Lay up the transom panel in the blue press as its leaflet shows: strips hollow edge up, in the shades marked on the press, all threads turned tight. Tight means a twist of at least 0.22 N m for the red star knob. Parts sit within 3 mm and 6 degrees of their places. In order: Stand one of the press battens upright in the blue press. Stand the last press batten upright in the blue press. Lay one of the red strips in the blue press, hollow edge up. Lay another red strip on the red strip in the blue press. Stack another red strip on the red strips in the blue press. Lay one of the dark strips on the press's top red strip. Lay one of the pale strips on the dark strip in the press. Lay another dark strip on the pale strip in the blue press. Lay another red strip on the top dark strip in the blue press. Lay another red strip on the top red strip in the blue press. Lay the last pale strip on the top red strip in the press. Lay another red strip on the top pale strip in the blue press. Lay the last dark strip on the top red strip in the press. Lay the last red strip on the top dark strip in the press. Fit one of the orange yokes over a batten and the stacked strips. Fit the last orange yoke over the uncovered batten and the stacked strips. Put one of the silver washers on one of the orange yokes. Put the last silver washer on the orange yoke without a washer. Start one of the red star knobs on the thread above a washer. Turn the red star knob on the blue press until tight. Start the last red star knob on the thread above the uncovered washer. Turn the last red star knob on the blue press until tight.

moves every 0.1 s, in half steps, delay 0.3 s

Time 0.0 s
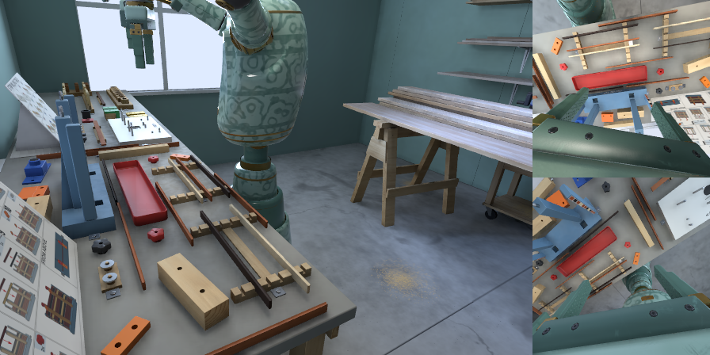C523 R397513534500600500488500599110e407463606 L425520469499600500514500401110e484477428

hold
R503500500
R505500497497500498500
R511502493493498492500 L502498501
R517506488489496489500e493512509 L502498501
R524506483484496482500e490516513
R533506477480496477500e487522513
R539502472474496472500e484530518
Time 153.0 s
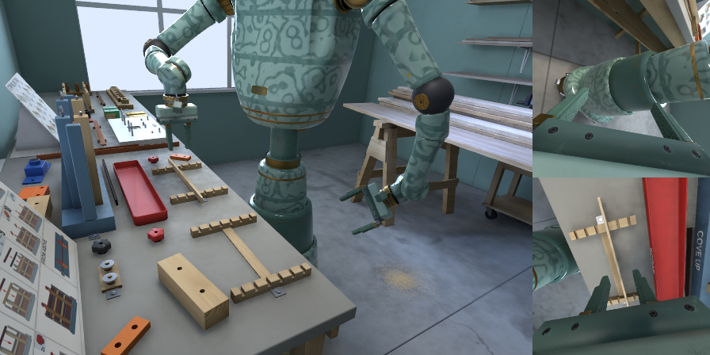C523 R439583490500600500413500451040e407517554 L572632482425562523477443579110e602529452

R500500500
hold
hold
hold
R500508500500500500478
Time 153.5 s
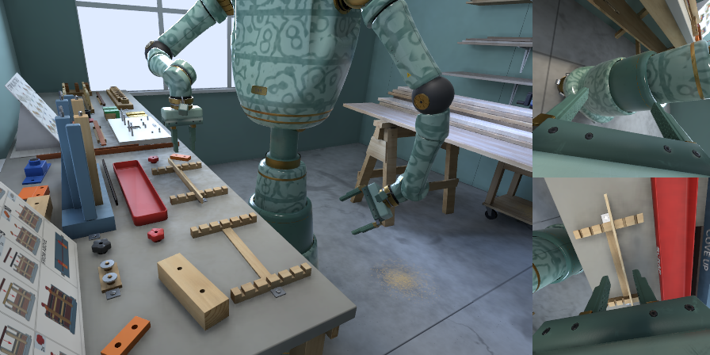C523 R441584491500600500413500451040e408518555 L572632482425562523477443579110e602529452

R499520502
R499538502
R499556502
R499566504
R499566504
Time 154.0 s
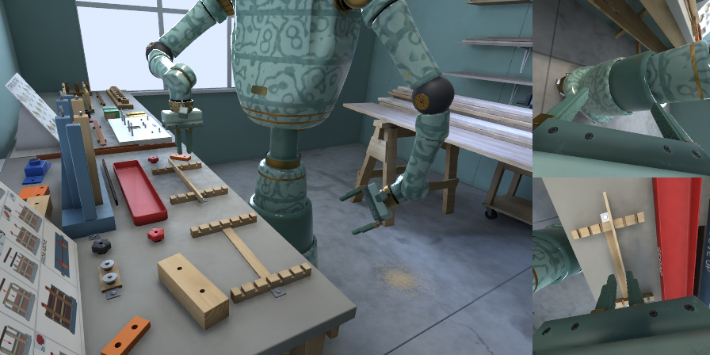C523 R441587491500600501413500451018e409519555 L572632482425562523477443579110e602529452

R498558503
R500550503500500500500
R500542500
R500536500
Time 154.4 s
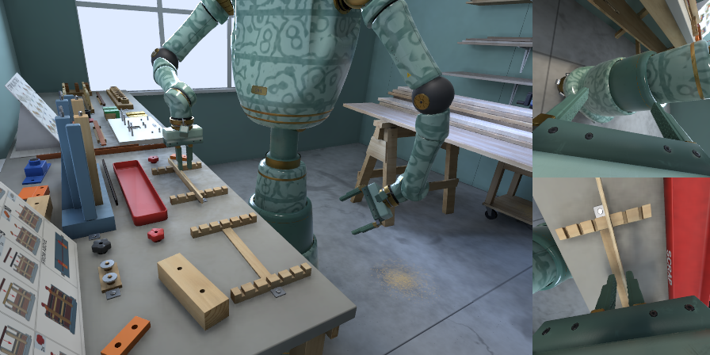C523 R440600492500600501413501451018e413524555 L572632482425562523477443579110e602529452

R500524500
R500514500
hold
hold
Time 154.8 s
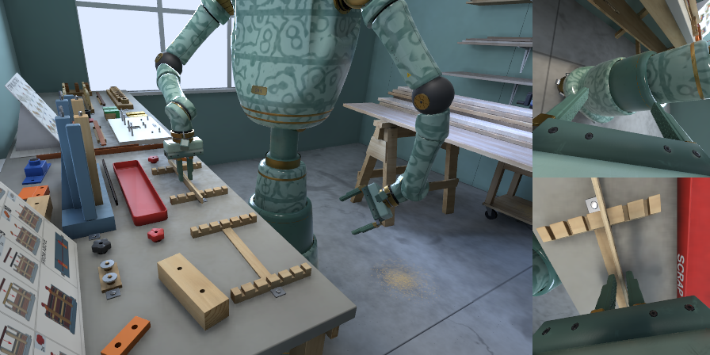C523 R440609492500600501413501451018e416527554 L572632482425562523477443579110e602529452

hold
R500500500500500500482
hold
hold
hold
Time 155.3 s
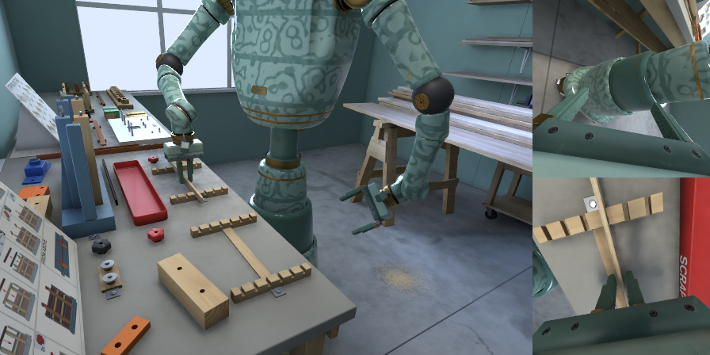C523 R440610492500600501413501451018e417527554 L572632482425562523477443579110e602529452

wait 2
R500494500
R500486500
R499468502
R497450500
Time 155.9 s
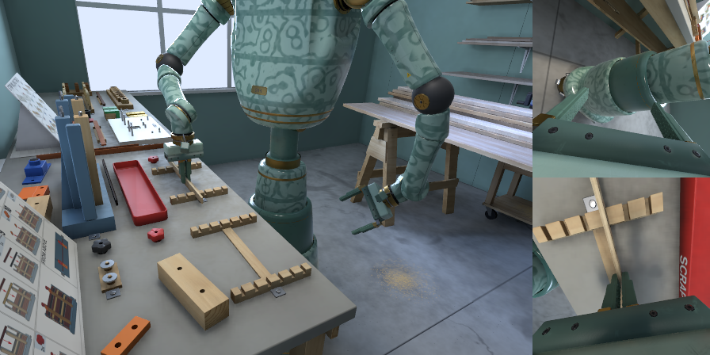C523 R440610492500600501413501451005e417527554 L572632482425562523477443579110e602529452

R489436494
R479430488
R460424479
R447420471
